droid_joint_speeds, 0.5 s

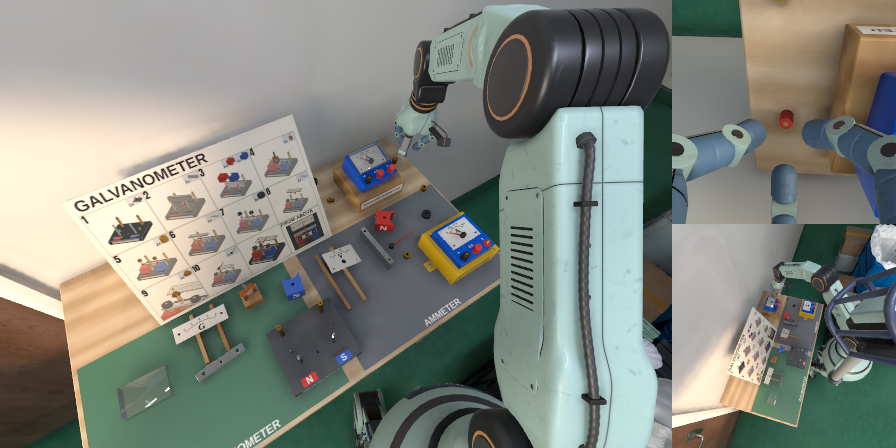R joints 2 41 77 1 45 -91, 627 -18 96, 16 0 -99, 3 100 1, 28, tips 0 -22 147, 19 11 147, -19 11 146. Torso joints 291. Base. Camera 40 205 678, 53 -3 -85, -7 -100 0

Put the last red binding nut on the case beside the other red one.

[-0.04, 0.52, -0.85, -0.03, 0.64, -0.95, 0.80, 0.000, 0.000, 0.000, 0.000, 0.000, 0.000, 0.000, 0.000, 0.000, 0.000, 0.000, 0.000, 0.000]
